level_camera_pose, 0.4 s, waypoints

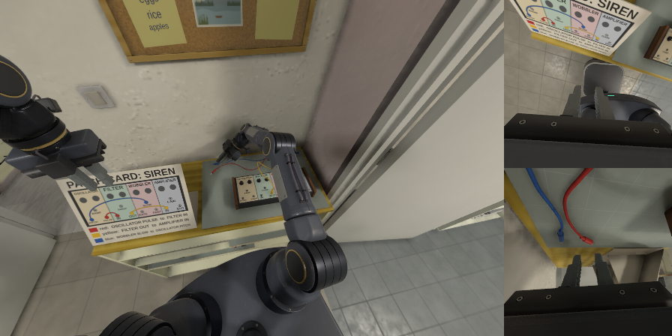R -172 677 591, -70 64 -33, 43 0 -91, 22. L -344 315 214, 0 100 0, 92 0 38, 22. Base. Camera 745, 0 78 63, 100 0 0
R457669398430564467543500409022 L414579304500600500592500538022 B500500500

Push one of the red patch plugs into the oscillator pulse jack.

R448680393431564467543500409030
